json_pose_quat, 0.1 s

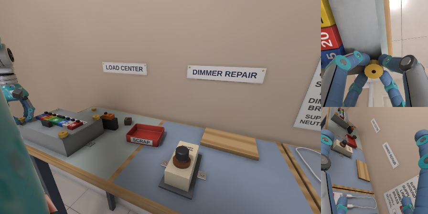R 402 -236 1166, 3 100 -7, 100 -3 5, 126, tips 0 -73 123, 72 0 123, 0 72 123, -72 0 123. L 65 732 927, 0 -1 -100, -49 -87 1, 27, tips 0 17 124, 18 0 124, 0 -23 124, -19 0 124. Base. Head 48 22. Camera 138 69 1153, 62 69 -37, 74 -67 0
{"right": {"position": [0.402, -0.236, 1.166], "rotation": [0.463, -0.514, -0.520, -0.501], "gripper": 0.126, "thumb": [0.000, -0.073, 0.123], "index": [0.072, 0.000, 0.123], "middle": [0.000, 0.072, 0.123], "ring": [-0.072, 0.000, 0.123]}, "left": {"position": [0.065, 0.732, 0.927], "rotation": [0.004, 0.968, -0.252, 0.001], "gripper": 0.027, "thumb": [0.000, 0.017, 0.124], "index": [0.018, 0.000, 0.124], "middle": [0.000, -0.023, 0.124], "ring": [-0.019, 0.000, 0.124]}, "base": [0.000, 0.000, 0.000], "head": [0.839, 0.382]}

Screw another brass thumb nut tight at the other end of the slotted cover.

{"left": {"position": [0.065, 0.732, 0.926], "rotation": [0.005, 0.901, -0.433, 0.002], "gripper": 0.010, "thumb": [0.000, 0.010, 0.120], "index": [0.007, 0.000, 0.118], "middle": [0.000, -0.010, 0.119], "ring": [-0.009, 0.000, 0.118]}}
